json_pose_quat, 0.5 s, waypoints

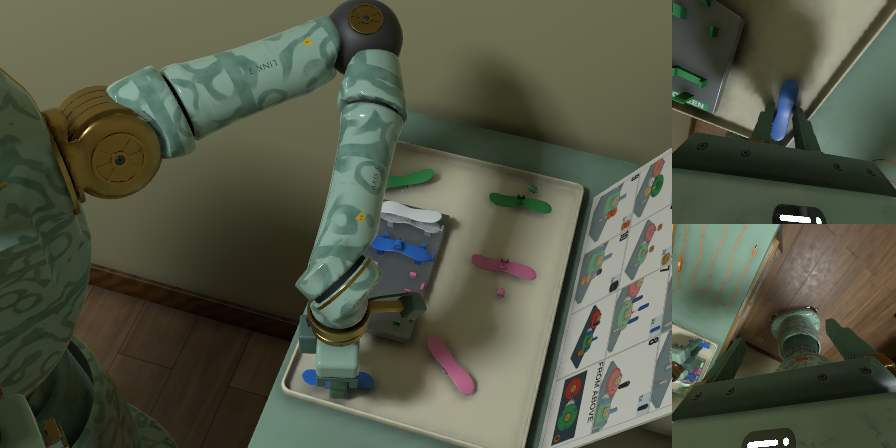R 449 17 277, 0 0 -100, 0 -100 0, 110. L 349 398 21, 0 0 -100, 86 -51 1, 26. Base. Camera 881 111 1096, -54 29 -79, 48 88 0
{"right": {"position": [0.449, 0.017, 0.277], "rotation": [0.000, 1.000, 0.000, -0.001], "gripper": 0.110}, "left": {"position": [0.349, 0.398, 0.021], "rotation": [0.003, 0.868, 0.497, 0.001], "gripper": 0.026}, "base": [0.000, 0.000, 0.000]}

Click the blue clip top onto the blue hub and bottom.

{"right": {"rotation": [0.000, 1.000, 0.000, 0.000]}, "left": {"rotation": [0.003, 0.870, 0.493, 0.001], "gripper": 0.010}, "base": [0.000, 0.000, -0.001]}
